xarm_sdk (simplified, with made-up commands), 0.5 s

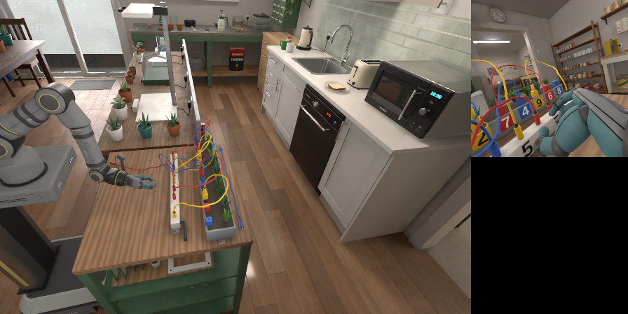R 542 -89 879, 88 26 -40, 35 -92 17, 12, tips 14 22 90, 14 57 91, 6 36 62. Base. Camera 665 -833 1595, 22 75 -63, 97 -24 6
arm.set_servo_cartesian([542.0, -88.5, 878.9, 156.8, -63.9, 41.9])
arm.set_gripper_position(129)
arm.move_thumb(14.5, 21.7, 90.3)
arm.move_index(14.5, 56.9, 91.1)
arm.move_middle(5.6, 36.2, 62.4)
base.move(0.0, 0.0, 0.0)

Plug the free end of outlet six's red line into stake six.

arm.set_servo_cartesian([488.0, -39.2, 886.5, 152.9, -49.4, 78.5])
arm.set_gripper_position(132)
arm.move_thumb(14.0, 21.6, 90.3)
arm.move_index(14.6, 57.5, 91.2)
arm.move_middle(5.2, 36.7, 61.8)
base.move(0.0, 0.1, 0.0)
